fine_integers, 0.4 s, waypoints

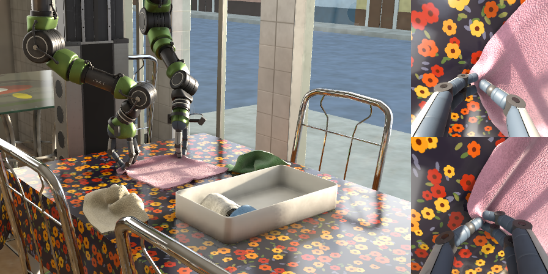R 239 -62 805, 0 0 -100, 74 67 0, 0, tips 0 -2 143, 12 14 144, -12 8 148. L 235 156 806, 0 0 -100, 74 -67 0, 1, tips 0 8 146, 12 -10 148, -12 -10 145. Base. Camera 1882 -880 1391, -79 55 -26, 57 82 2
23918,-6188,80546,12785,28672,29,0,0,-208,14289,1151,1356,14357,-1152,803,14813,23467,15581,80601,28680,12779,-52,97,0,764,14560,1152,-1042,14765,-1151,-1044,14506,0,0,0

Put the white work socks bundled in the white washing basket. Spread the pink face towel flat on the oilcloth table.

23870,-6367,81185,12882,28554,380,2798,0,-2765,14540,1152,3273,14619,-1152,2760,14671,23419,15761,81109,28829,12603,50,2736,0,2925,14508,1152,-2699,14711,-1151,-3046,14651,10,3,-1
